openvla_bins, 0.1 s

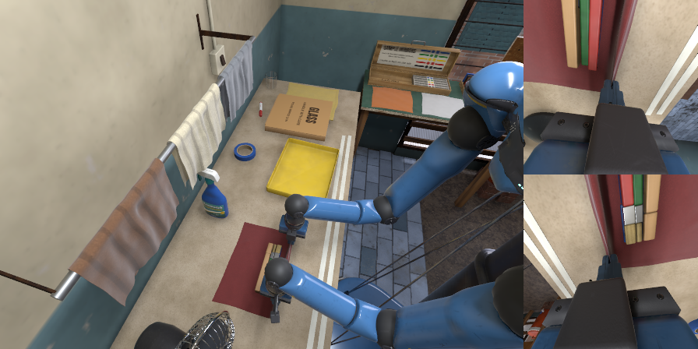R 113 247 1048, 1 66 75, -96 -21 20, 2. L 48 408 905, 1 66 75, 96 21 -20, 2. Base. Camera 1845, -1 -66 -75

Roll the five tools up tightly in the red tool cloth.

125 126 127 127 129 127 0 124 127 128 127 129 127 0 128 128 128
